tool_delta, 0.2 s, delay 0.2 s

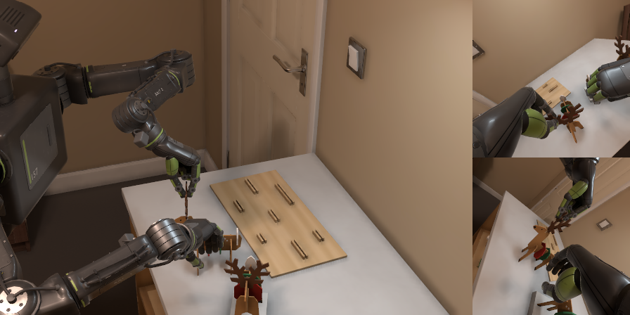R -69 1010 1188, 28 94 19, 18 -25 95, 22, tips 15 28 124, 21 65 125, 4 65 125, -12 66 122, -28 68 109. L -108 936 1327, 8 98 -20, -99 5 -15, 0, tips 15 -39 124, 16 -53 125, 7 -45 65, -10 -41 59, -22 -41 53. Base. Camera 1947, 0 53 84, 100 -1 0

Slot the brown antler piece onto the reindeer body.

R500500500500500500499t500501500i500501500m500500500r500500500l500500500 L497500510500500500500t501494498i501506498m500500500r500500500l500500500
